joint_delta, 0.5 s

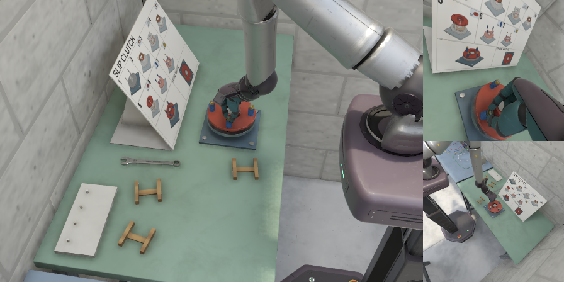R joints 19 63 -18 114 0 -29 28, 420 -275 958, 0 1 -100, 64 -77 0, 0, tips 11 35 123, 16 56 125, 7 45 63, -10 43 56, -22 42 51. Torso joints 928. Base. Camera 308 679 1875, 11 -68 -73, -99 -16 0

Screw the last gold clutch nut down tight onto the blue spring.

R481502491500541514508499t512527488i505474487m500500501r500500500l501500500 B500500500
